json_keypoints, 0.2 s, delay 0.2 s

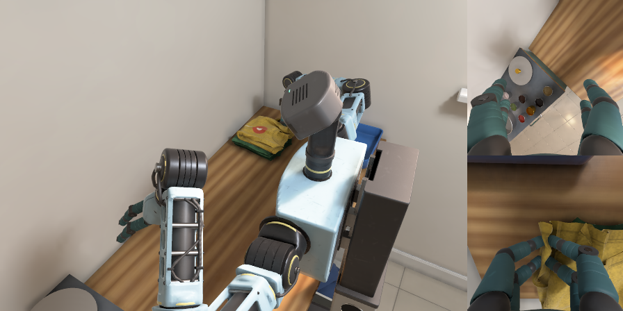R 334 -637 59, 2 0 -100, 6 100 0, 0, tips 18 -6 127, 19 10 128, -19 6 127, -19 -9 129. L 298 310 401, 42 3 -91, -75 -56 -37, 112, tips 19 66 131, 19 -66 131, -19 -66 131, -19 67 131. Base. Camera -82 653 987, 37 -68 -63, -89 -45 -4
{"right": {"points": [331.4, -637.7, 179.3, 333.3, -647.5, 59.2, 334.4, -627.5, 59.3], "thumb": [18.3, -6.1, 127.2], "index": [18.6, 10.0, 128.1], "middle": [-18.6, 5.9, 127.5], "ring": [-18.6, -9.5, 129.2]}, "left": {"points": [247.7, 306.7, 510.1, 249.3, 273.6, 377.3, 347.4, 347.0, 425.4], "thumb": [19.1, 65.5, 130.9], "index": [18.6, -65.8, 131.1], "middle": [-18.6, -66.2, 130.9], "ring": [-18.6, 66.6, 131.3]}, "base": [0.0, 0.0, 0.000]}

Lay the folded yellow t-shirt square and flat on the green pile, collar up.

{"right": {"points": [334.9, -610.5, 178.5, 334.4, -637.7, 61.2, 335.5, -618.0, 58.4], "thumb": [18.4, 15.5, 113.5], "index": [18.6, -26.4, 100.7], "middle": [-18.6, -28.2, 100.1], "ring": [-18.6, 29.3, 98.5]}, "left": {"points": [247.7, 306.8, 510.1, 249.4, 273.4, 377.3, 347.5, 346.9, 425.4], "thumb": [19.0, 65.7, 130.9], "index": [18.6, -66.0, 131.4], "middle": [-18.6, -65.6, 131.2], "ring": [-18.6, 66.5, 131.4]}}
